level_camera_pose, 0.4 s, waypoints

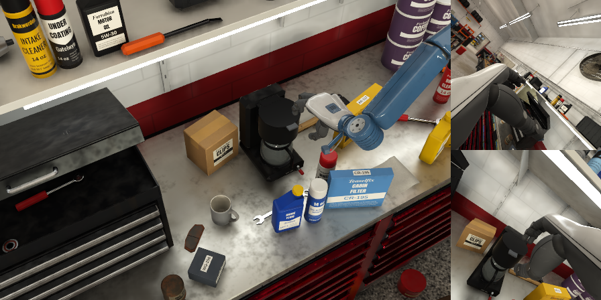R 232 1152 1060, -24 88 41, -43 -48 77, 74, tips 21 19 177, 33 114 178, 9 114 178, -14 57 94, -30 56 84. L 479 849 137, -55 -6 83, 79 28 54, 136, tips 21 15 175, 30 -148 177, 6 -149 178, -18 -150 173, -40 -147 146. Camera 1530, -2 77 64, 100 3 0
R558788515476588541457452577074t500500500i500500500m500500500r500500500l500500500 L620712284445494583579528554136t500500500i500500500m500500500r500500500l500500500

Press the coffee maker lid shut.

R563773506477588541457453577086t501494500i500506500m500506500
